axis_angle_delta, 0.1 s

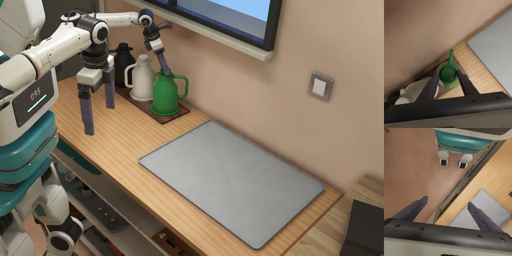R 371 -34 434, 0 0 -100, 0 100 0, 128. L 336 693 223, 28 18 -94, 52 -85 0, 58. Base. Camera 836 -930 1107, -18 80 -58, 97 25 5

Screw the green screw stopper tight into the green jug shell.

right position: 0.0 0.0 0.0
left position: 0.1 0.0 0.0; rotation: -0.01 0.00 1.00 22.5
base: 0.0 0.0 0.0
